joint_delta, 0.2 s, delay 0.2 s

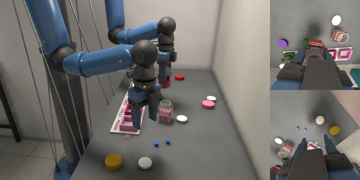R joints -4 5 102 0 -107 24, 460 -189 143, 0 0 -100, -34 -94 0, 60. L joints -14 -5 116 -1 -110 19, 388 143 157, 1 1 -100, 9 -100 -1, 60. Torso joints 804. Base. Camera 725 -688 541, -46 76 -45, 86 50 -2

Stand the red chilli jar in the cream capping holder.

L320475511507512767494 B500500500
